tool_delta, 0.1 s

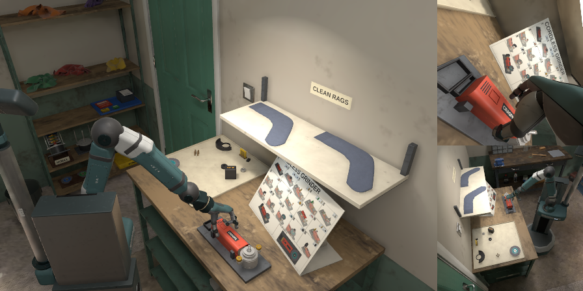R 7 1049 1038, 20 93 -30, 89 -4 46, 46, tips 15 5 124, 15 88 126, 6 43 74. Base. Camera 1139, -1 54 84, 100 2 0

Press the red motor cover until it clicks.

R500507506496490489499i500500500m500500500 B500500500
